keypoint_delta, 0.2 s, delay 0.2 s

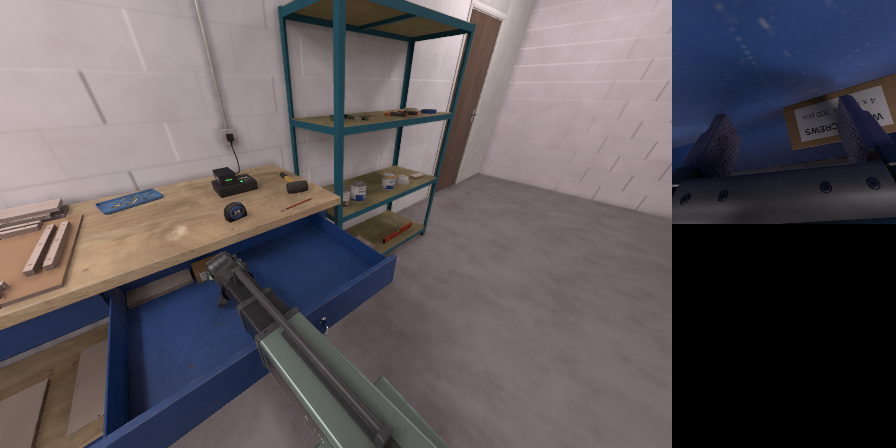R -384 563 594, -33 71 62, -92 -10 -38, 94. Base. Camera 1337, 0 52 85, 100 0 0

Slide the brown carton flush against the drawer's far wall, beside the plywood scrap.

R463501494534510479529491545 B500500500
